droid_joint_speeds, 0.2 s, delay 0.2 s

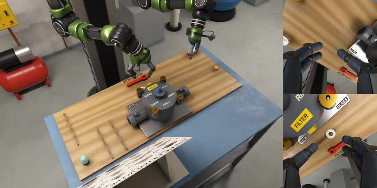R joints -24 -2 109 20 -72 149, 456 -12 161, 0 0 -100, -58 -82 0, 50, tips 0 -34 146, 12 33 147, -12 33 147. L joints 14 2 109 38 -95 117, 495 252 189, 1 0 -100, 53 -85 0, 30, tips 0 24 145, 12 -23 147, -12 -23 146. Torso joints 755. Base. Camera 1060 -338 903, -54 28 -79, 52 86 -5

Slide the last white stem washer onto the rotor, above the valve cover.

[-0.08, -0.04, -0.46, -0.19, 0.58, 0.33, 0.61, 0.000, 0.000, 0.000, 0.000, 0.000, 0.000, 0.000, 0.000, 0.000, 0.00, 0.00, 0.00, 0.00, 0.00, 0.00, 0.76, 0.000, 0.000, 0.000, 0.000, 0.000, 0.000, 0.000, 0.000, 0.000, 0.000, 0.000, 0.000, 0.00]
